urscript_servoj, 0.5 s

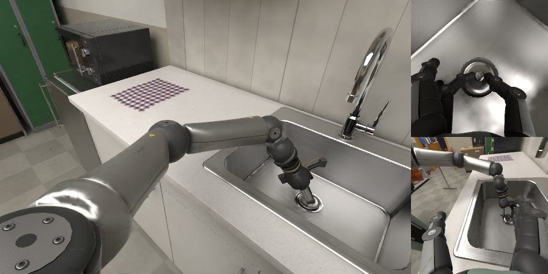R joints 84 40 -63 79 -70 50 137, 582 -59 1089, -18 92 -36, 98 18 -4, 126, tips 0 -75 145, 23 74 147, 0 74 147, -23 74 147. L joints 72 36 -79 68 -53 1 155, 723 153 771, 34 -46 -82, -79 -62 1, 15, tips 0 17 144, 23 -79 145, 0 -15 146, -23 -79 145. Torso joints 631. Camera 120 60 1374, 59 56 -58, 69 -73 0
servoj([1.4747, 0.7046, -1.1050, 1.3719, -1.2184, 0.8699, 2.3972]) # right
rq_move(0) # right
set_thumb([0.000, -0.075, 0.145]) # right
set_index([0.023, 0.074, 0.147]) # right
set_middle([0.000, 0.074, 0.147]) # right
set_ring([-0.023, 0.074, 0.147]) # right
servoj([1.2627, 0.6237, -1.3829, 1.1879, -0.9209, 0.0237, 2.7090]) # left
rq_move(226) # left
set_thumb([0.000, 0.017, 0.144]) # left
set_index([0.023, -0.079, 0.145]) # left
set_middle([0.000, -0.015, 0.146]) # left
set_ring([-0.023, -0.079, 0.145]) # left
set_torso([0.631])

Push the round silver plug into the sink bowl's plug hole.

servoj([1.4825, 0.6946, -1.1190, 1.3486, -1.2226, 0.8779, 2.3848]) # right
servoj([1.2324, 0.5973, -1.3918, 1.1276, -0.8954, 0.0397, 2.6741]) # left
rq_move(254) # left
set_thumb([0.000, 0.006, 0.140]) # left
set_middle([0.000, 0.004, 0.138]) # left
